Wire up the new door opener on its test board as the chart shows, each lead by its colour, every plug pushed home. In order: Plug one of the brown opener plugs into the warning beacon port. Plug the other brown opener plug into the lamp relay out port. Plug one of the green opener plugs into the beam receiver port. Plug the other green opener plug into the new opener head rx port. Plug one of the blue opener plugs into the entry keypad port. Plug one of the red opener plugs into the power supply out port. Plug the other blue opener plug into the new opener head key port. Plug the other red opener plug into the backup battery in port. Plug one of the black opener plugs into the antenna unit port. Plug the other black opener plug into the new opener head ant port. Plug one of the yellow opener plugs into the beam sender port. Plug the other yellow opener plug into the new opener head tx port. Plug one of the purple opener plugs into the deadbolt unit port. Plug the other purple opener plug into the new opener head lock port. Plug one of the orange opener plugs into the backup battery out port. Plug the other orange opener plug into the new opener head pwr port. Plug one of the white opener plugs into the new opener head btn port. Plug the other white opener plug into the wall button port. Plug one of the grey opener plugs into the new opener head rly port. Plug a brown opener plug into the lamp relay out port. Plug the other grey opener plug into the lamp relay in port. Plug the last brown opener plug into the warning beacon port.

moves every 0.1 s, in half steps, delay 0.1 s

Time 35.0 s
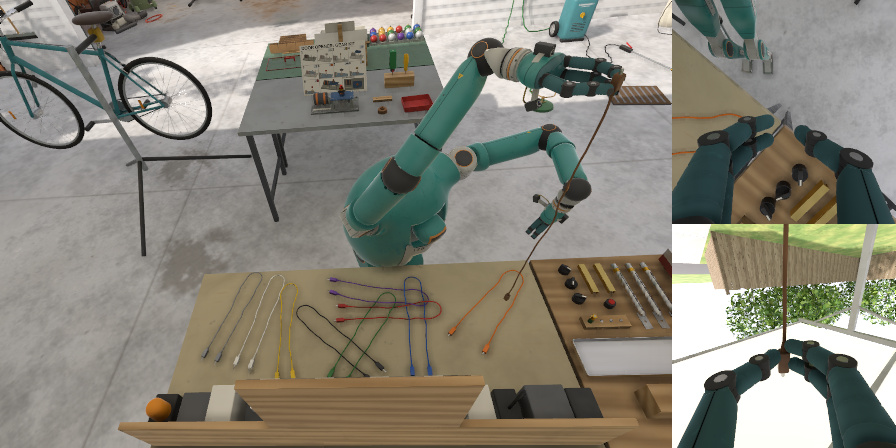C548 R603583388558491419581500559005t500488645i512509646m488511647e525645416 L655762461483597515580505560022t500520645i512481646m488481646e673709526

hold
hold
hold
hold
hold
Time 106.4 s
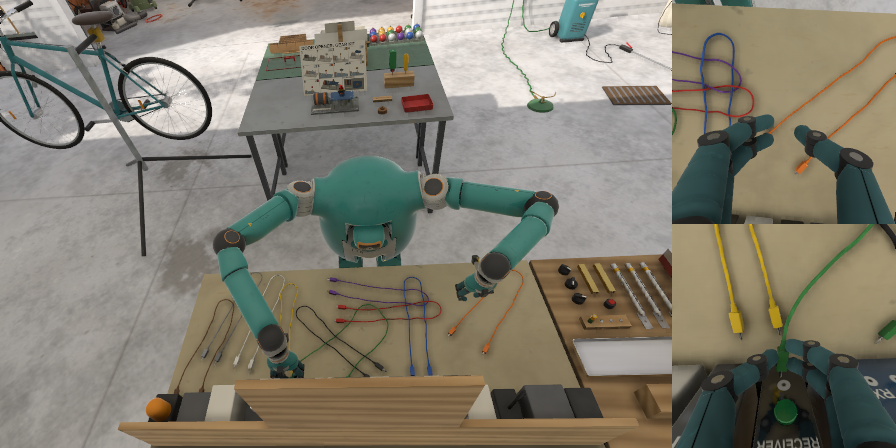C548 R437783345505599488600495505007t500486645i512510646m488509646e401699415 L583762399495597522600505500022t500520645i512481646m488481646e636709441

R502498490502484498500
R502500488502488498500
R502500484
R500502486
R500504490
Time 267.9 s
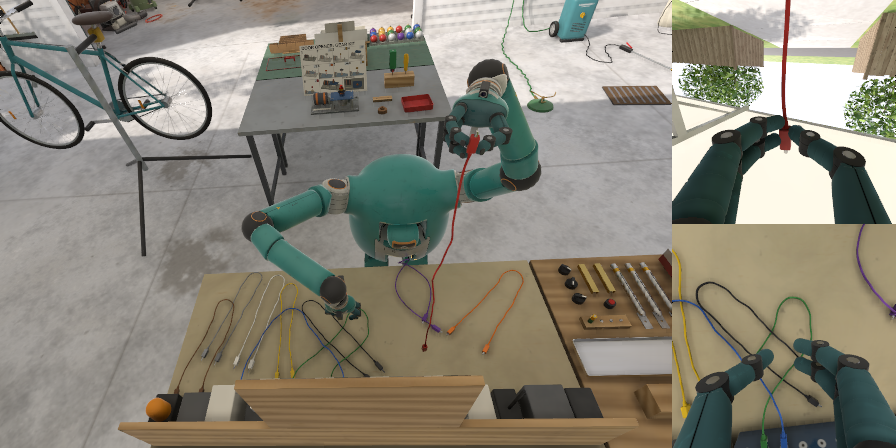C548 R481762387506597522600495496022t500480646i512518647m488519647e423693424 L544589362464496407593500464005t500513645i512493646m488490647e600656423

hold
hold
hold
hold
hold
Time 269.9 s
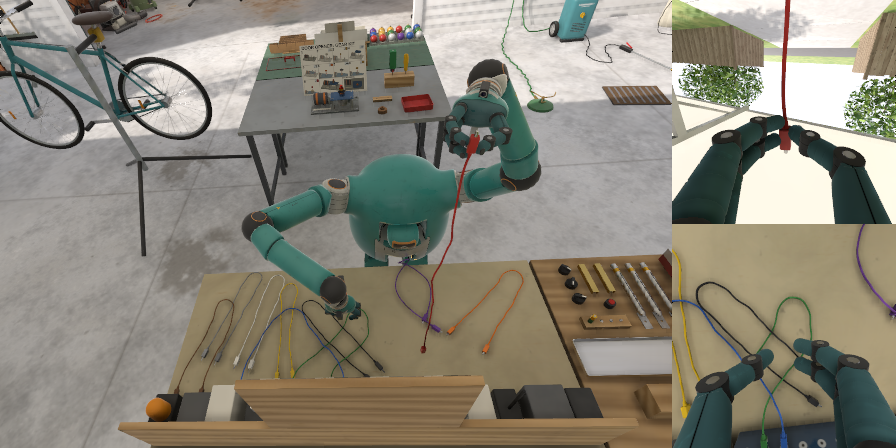C548 R481762387506597522600495496022t500480646i512518647m488519647e423693424 L544589362464496407593500464005t500513645i512493646m488490647e600656423

hold
hold
hold
hold
hold
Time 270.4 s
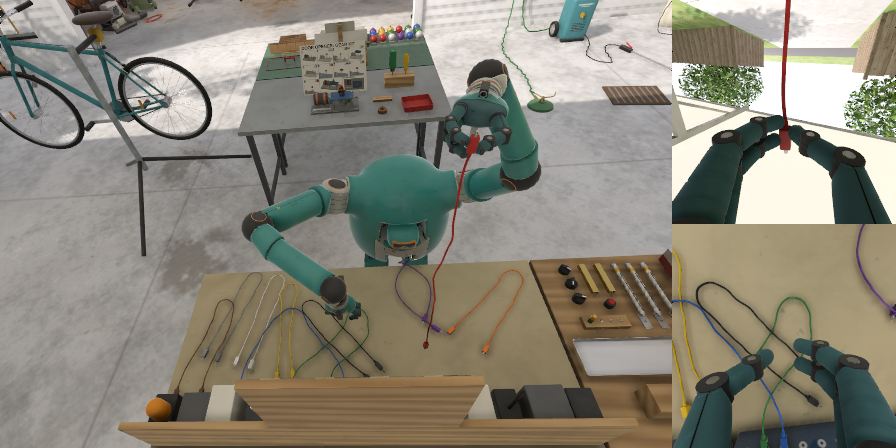C548 R481762387506597522600495496022t500480646i512518647m488519647e423693424 L544589362464496407593500464005t500513645i512493646m488490647e600656423

hold
hold
hold
hold
hold
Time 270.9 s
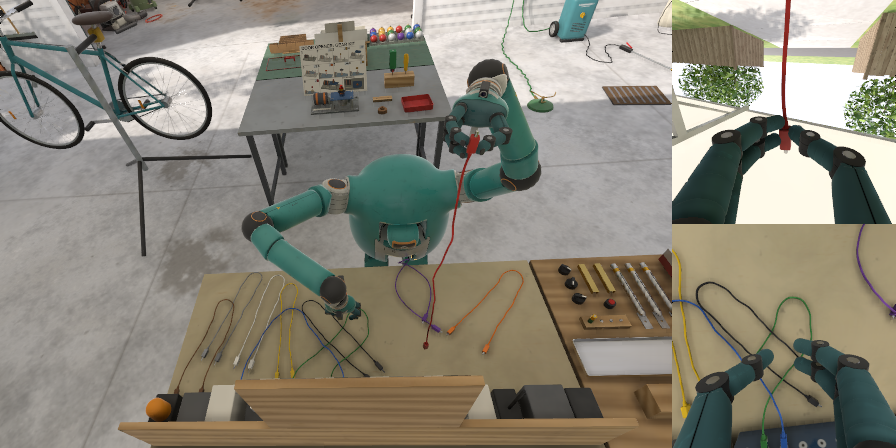C548 R481762387506597522600495496022t500480646i512518647m488519647e423693424 L544589362464496407593500464005t500513645i512493646m488490647e600656423

hold
hold
hold
hold
hold
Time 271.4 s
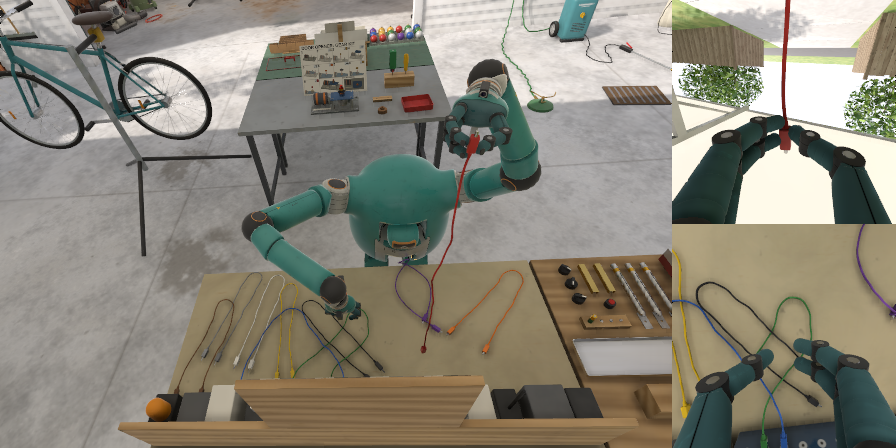C548 R481762387506597522600495496022t500480646i512518647m488519647e423693424 L544589362464496407593500464005t500513645i512493646m488490647e600656423

hold
hold
hold
hold
hold
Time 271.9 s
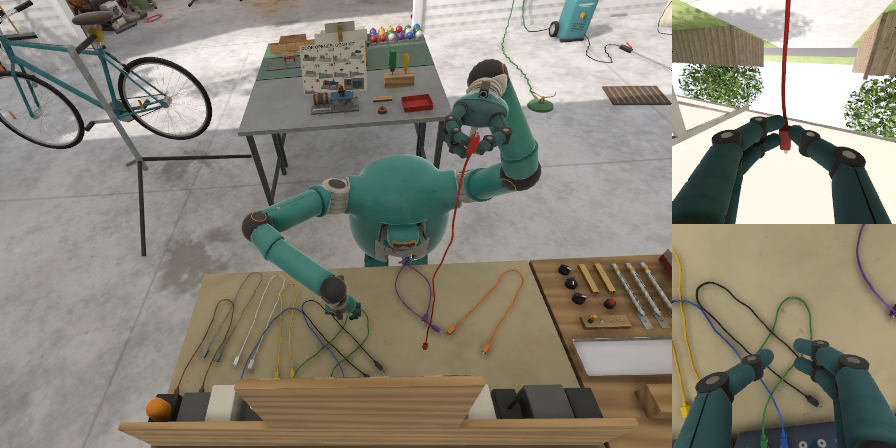C548 R481762387506597522600495496022t500480646i512518647m488519647e423693424 L544589362464496407593500464005t500513645i512493646m488490647e600656423

hold
hold
hold
hold
hold
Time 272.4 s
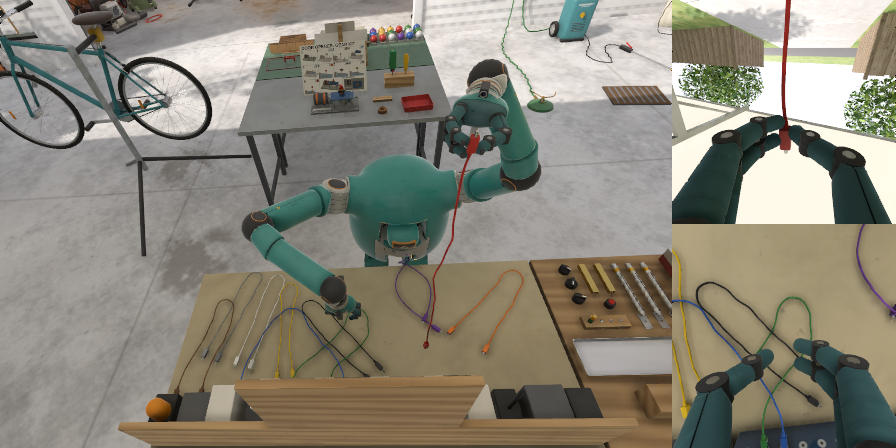C548 R481762387506597522600495496022t500480646i512518647m488519647e423693424 L544589362464496407593500464005t500513645i512493646m488490647e600656423

hold
hold
hold
hold
hold
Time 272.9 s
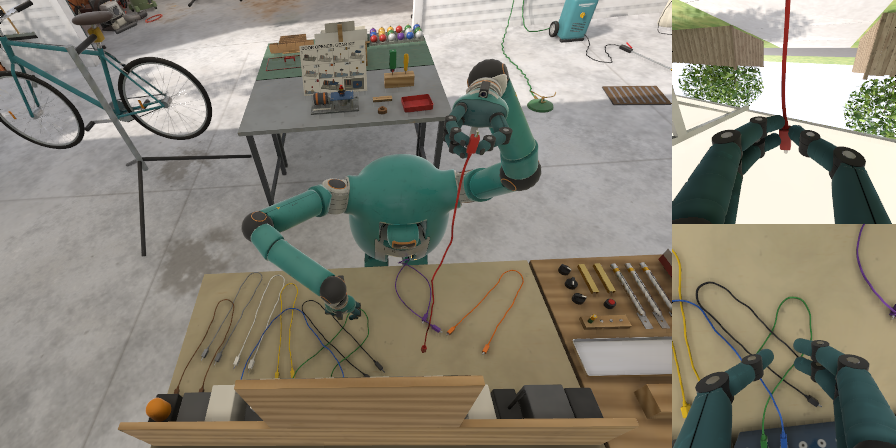C548 R481762387506597522600495496022t500480646i512518647m488519647e423693424 L544589362464496407593500464005t500513645i512493646m488490647e600656423

hold
hold
hold
hold
hold
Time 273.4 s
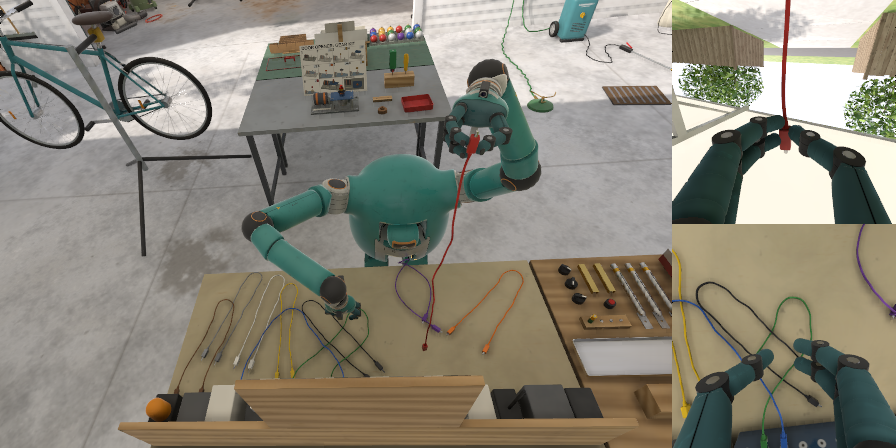C548 R481762387506597522600495496022t500480646i512518647m488519647e423693424 L544589362464496407593500464005t500513645i512493646m488490647e600656423

hold
hold
hold
hold
hold
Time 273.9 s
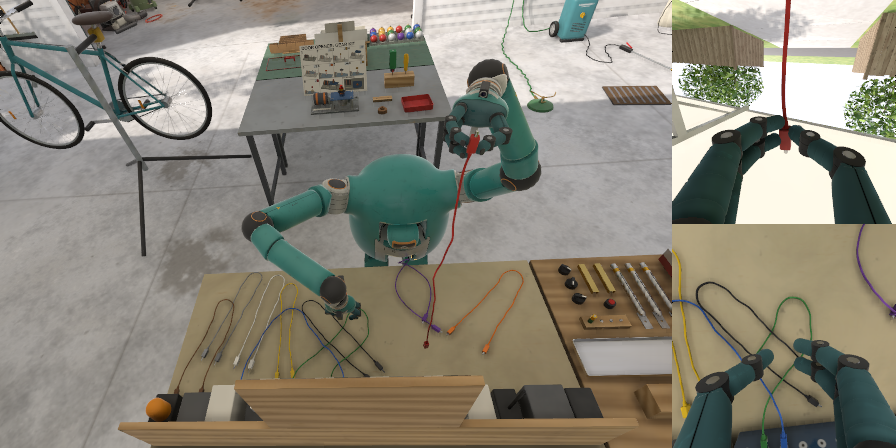C548 R481762387506597522600495496022t500480646i512518647m488519647e423693424 L544589362464496407593500464005t500513645i512493646m488490647e600656423

hold
hold
hold
hold
hold
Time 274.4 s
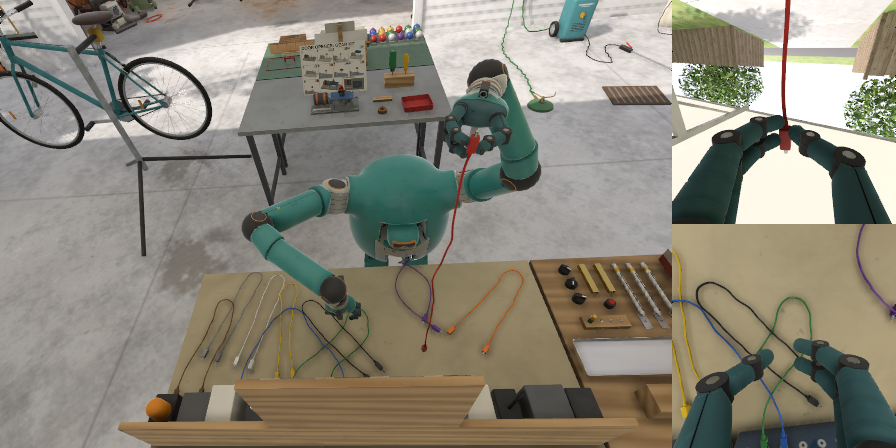C548 R481762387506597522600495496022t500480646i512518647m488519647e423693424 L544589362464496407593500464005t500513645i512493646m488490647e600656423

hold
hold
hold
hold
hold
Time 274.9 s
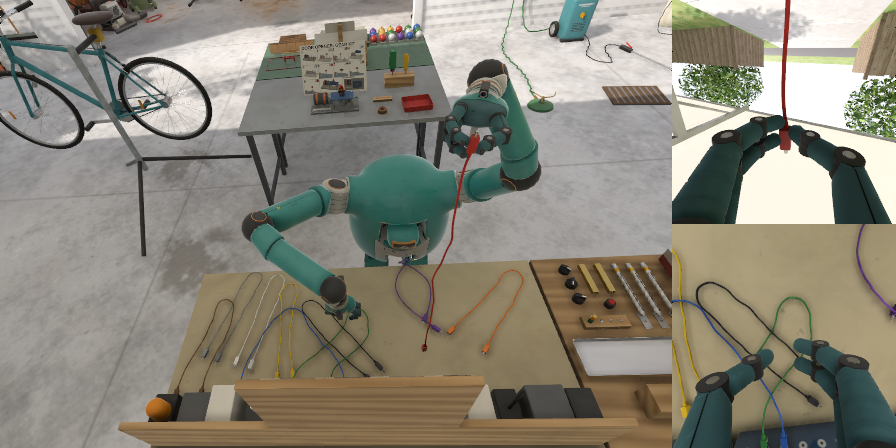C548 R481762387506597522600495496022t500480646i512518647m488519647e423693424 L544589362464496407593500464005t500513645i512493646m488490647e600656423

hold
hold
hold
hold
hold
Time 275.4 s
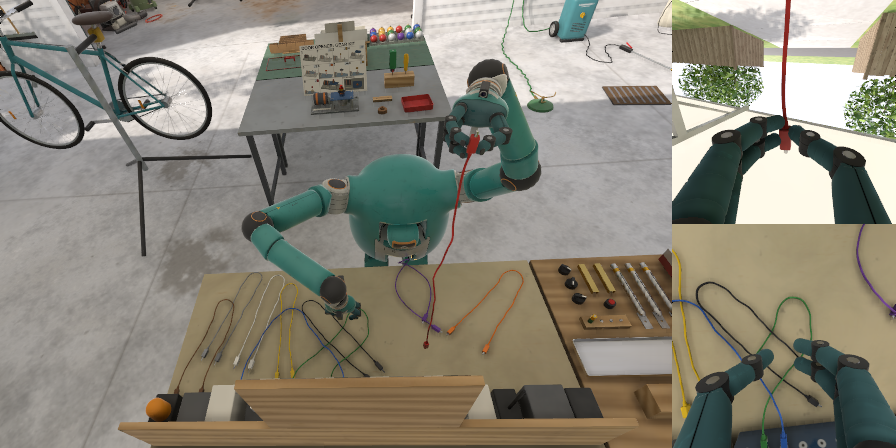C548 R481762387506597522600495496022t500480646i512518647m488519647e423693424 L544589362464496407593500464005t500513645i512493646m488490647e600656423

hold
hold
hold
hold
hold
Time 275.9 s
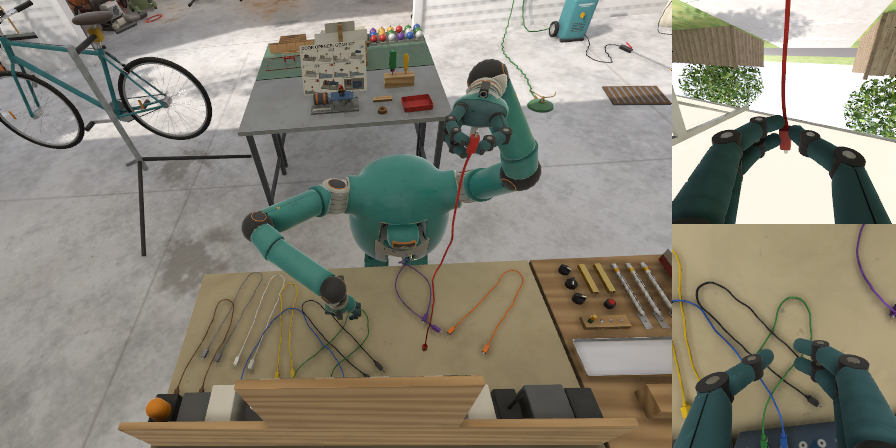C548 R481762387506597522600495496022t500480646i512518647m488519647e423693424 L544589362464496407593500464005t500513645i512493646m488490647e600656423

hold
hold
hold
hold
hold
